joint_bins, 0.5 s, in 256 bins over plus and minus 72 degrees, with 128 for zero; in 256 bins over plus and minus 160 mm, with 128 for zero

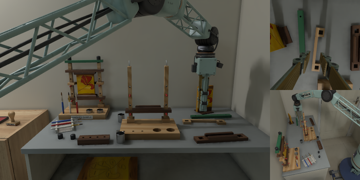R joints 3 60 49 0 71 52, 1070 -50 93, -1 0 -100, -82 -58 1, 38. Torso joints 31. Base. Camera 133 -440 402, 72 65 -23, 67 -74 -2

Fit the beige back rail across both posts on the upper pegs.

129 130 128 128 126 124 55 128 128 128 128
